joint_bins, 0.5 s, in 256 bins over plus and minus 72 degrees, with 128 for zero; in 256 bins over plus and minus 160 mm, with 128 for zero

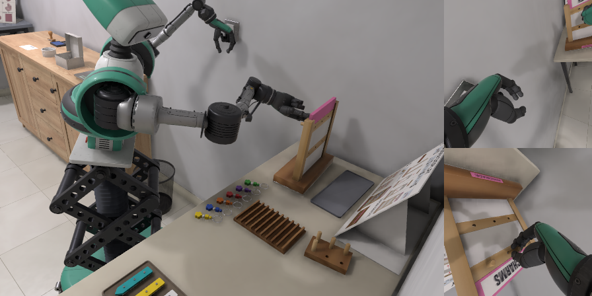R joints 92 12 -90 81 14 -82 -31, 680 -44 230, 71 -71 0, 58 57 -58, 2, tips 15 37 124, 24 53 126, 6 56 125, -10 43 56, -22 42 51. L joints 27 74 22 112 79 -95 14, 445 424 331, 6 -2 -100, -100 5 -6, 21, tips 15 -29 124, 24 -65 125, 7 -65 125, -10 -40 66, -22 -39 59. Torso joints 230. Base. Camera 192 -1067 738, 16 84 -52, 99 -14 6

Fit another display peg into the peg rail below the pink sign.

128 131 129 129 129 132 127 0 128 128 128 128 128 128 128 128 128 128 128 128 128 128 128 128 128 128 128 128 128 128 55 128 128 128 128 128 128 128 128 128 128 128 128 128 128 128 128 128 128 128
